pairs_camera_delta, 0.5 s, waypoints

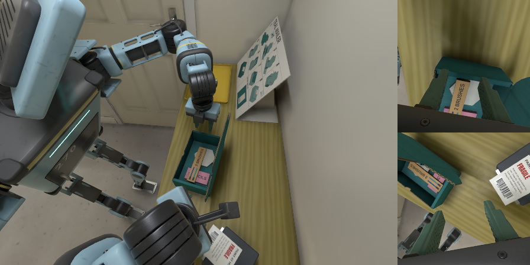R -11 182 409, 15 26 95, 49 82 -30, 58. L 19 -25 687, 5 55 83, 94 25 -22, 44. Base. Camera 668, -5 -55 -83

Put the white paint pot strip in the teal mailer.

R: position x=+0 y=+0 z=+0 | L: position x=+5 y=-143 z=+117 rotation rx=-0.1 ry=+0.7 rz=+0.8 | base forward=+0 left=+0 turn_left=+0.0
